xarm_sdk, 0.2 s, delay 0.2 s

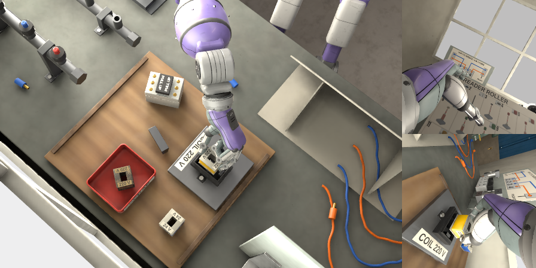R 632 -155 95, 59 -23 -77, 35 94 0, 26, tips 15 18 125, 15 72 126, 6 45 63, -10 42 56. L 381 303 271, 37 -88 -30, -89 -25 -37, 96, tips 15 12 123, 21 -106 124, 4 -106 125, -13 -107 122. Base. Camera 913 -144 1125, -30 -5 -95, -33 94 5
right.set_servo_cartesian([631.8, -154.6, 94.9, -179.8, 39.3, 159.5])
right.set_gripper_position(229)
right.move_thumb(15.3, 17.6, 124.5)
right.move_index(15.1, 72.0, 125.6)
right.move_middle(6.4, 44.9, 62.6)
right.move_ring(-9.8, 42.5, 55.7)
left.set_servo_cartesian([381.3, 303.4, 271.1, -128.9, -61.6, -121.6])
left.set_gripper_position(850)
left.move_thumb(15.0, 12.0, 123.1)
left.move_index(21.1, -105.6, 124.2)
left.move_middle(3.9, -106.2, 125.3)
left.move_ring(-12.6, -106.9, 121.5)
base.move(0.0, 0.0, 0.0)

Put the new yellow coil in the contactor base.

right.set_servo_cartesian([631.6, -152.3, 91.3, -180.0, 39.1, 159.8])
right.set_gripper_position(93)
right.move_thumb(18.0, 47.6, 116.4)
right.move_index(19.1, 43.0, 115.7)
right.move_ring(-9.8, 42.5, 55.6)
left.set_servo_cartesian([381.2, 303.3, 271.3, -128.9, -61.6, -121.6])
